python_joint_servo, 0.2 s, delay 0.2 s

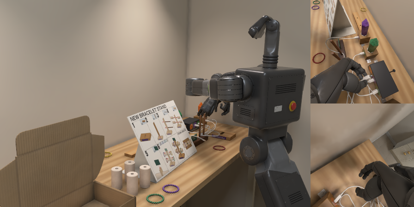R joints 94 33 -107 66 -81 93 -6, 544 -268 114, 27 25 -93, -74 -56 -36, 32, tips 15 23 124, 24 70 126, 6 70 125, -10 40 66, -22 39 59. L joints 83 -11 -94 65 -119 100 23, 523 -88 125, 63 -18 -75, 31 -83 46, 6, tips 15 -36 124, 24 -57 126, 7 -56 125, -10 -42 56, -22 -42 51. Torso joints 366. Base. Camera -883 1184 604, 81 -54 -22, -55 -84 1
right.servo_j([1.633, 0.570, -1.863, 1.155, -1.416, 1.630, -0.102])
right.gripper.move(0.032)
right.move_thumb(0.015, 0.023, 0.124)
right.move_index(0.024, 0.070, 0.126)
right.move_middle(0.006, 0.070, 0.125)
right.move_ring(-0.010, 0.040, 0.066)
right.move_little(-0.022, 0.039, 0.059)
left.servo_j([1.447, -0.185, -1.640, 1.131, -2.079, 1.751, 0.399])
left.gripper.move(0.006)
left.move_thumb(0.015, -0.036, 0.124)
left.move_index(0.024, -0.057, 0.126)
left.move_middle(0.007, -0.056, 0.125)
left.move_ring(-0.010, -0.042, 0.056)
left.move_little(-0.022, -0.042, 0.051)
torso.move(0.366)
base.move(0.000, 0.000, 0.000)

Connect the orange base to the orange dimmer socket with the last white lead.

right.servo_j([1.634, 0.572, -1.863, 1.160, -1.416, 1.629, -0.099])
right.move_index(0.024, 0.070, 0.125)
right.move_middle(0.006, 0.071, 0.125)
right.move_little(-0.021, 0.039, 0.059)
left.servo_j([1.396, -0.200, -1.677, 1.096, -2.115, 1.711, 0.407])
left.gripper.move(0.000)
left.move_thumb(0.016, -0.050, 0.119)
left.move_index(0.023, -0.050, 0.123)
left.move_middle(0.006, -0.049, 0.122)
left.move_ring(-0.011, -0.041, 0.057)
left.move_little(-0.021, -0.042, 0.051)
